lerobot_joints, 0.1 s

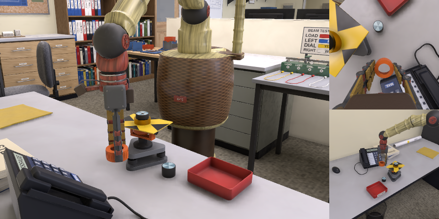R joints -5 57 18 50 0 55 -122, 805 68 104, -2 0 -100, 80 59 -2, 56. Torso joints 264. Camera 1400 479 441, -86 -40 -30, -42 91 0
{"j1.pos": -4.8, "j2.pos": 57.3, "j3.pos": 17.8, "j4.pos": 50.3, "j5.pos": 0.4, "j6.pos": 55.4, "j7.pos": -121.8, "grip.pos": 43, "t1.pos": 264.4}

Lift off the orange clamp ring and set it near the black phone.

{"j1.pos": -5.0, "j2.pos": 61.3, "j3.pos": 18.0, "j4.pos": 48.1, "j5.pos": 0.0, "j6.pos": 52.9, "j7.pos": -112.9, "grip.pos": 35, "t1.pos": 264.4}
